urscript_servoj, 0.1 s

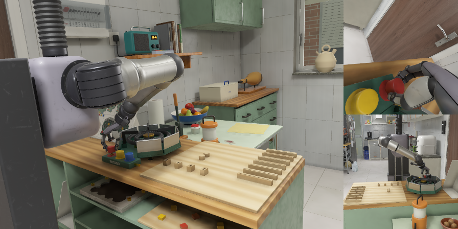R joints 97 -2 60 90 -43 -34 -61, 328 206 56, -2 1 -100, -51 86 1, 22, tips 13 23 104, 20 58 105, 5 57 105, -8 36 46. Torso joints 837. Base. Camera -286 -678 390, 74 65 -20, 65 -76 -8
servoj([1.6948, -0.0273, 1.0557, 1.5626, -0.7560, -0.5962, -1.0626])
rq_move(185)
set_thumb([0.013, 0.023, 0.104])
set_index([0.020, 0.058, 0.105])
set_middle([0.005, 0.057, 0.105])
set_ring([-0.008, 0.036, 0.046])
set_torso([0.837])
set_base([0.000, 0.000, 0.0000])

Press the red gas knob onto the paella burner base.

servoj([1.6804, -0.0322, 1.0488, 1.5514, -0.7595, -0.5918, -1.0713])
rq_move(234)
set_thumb([0.016, 0.052, 0.091])
set_index([0.018, 0.041, 0.099])
set_middle([0.005, 0.043, 0.099])
set_base([0.000, 0.000, 0.0001])
